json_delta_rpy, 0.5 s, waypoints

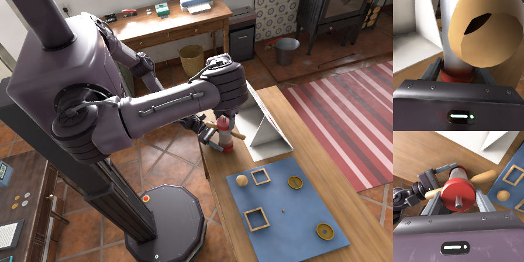R 460 31 962, 0 0 -100, 42 -91 0, 69. L 457 34 811, 60 -76 -24, -79 -62 0, 70. Base. Camera 237 -579 1703, 10 63 -77, 94 -30 -13

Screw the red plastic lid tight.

{"right": {"position": {"x": 0.0, "y": 0.4, "z": 0.1}, "rotation": {"roll": 0.0, "pitch": -0.3, "yaw": -62.5}, "grip": 0.54}, "left": {"position": {"x": -0.1, "y": 0.0, "z": -1.5}, "rotation": {"roll": 0.5, "pitch": 0.2, "yaw": 0.1}, "grip": 0.54}, "base": {"forward": 0.1, "left": 0.1, "turn_left": 0.0}}
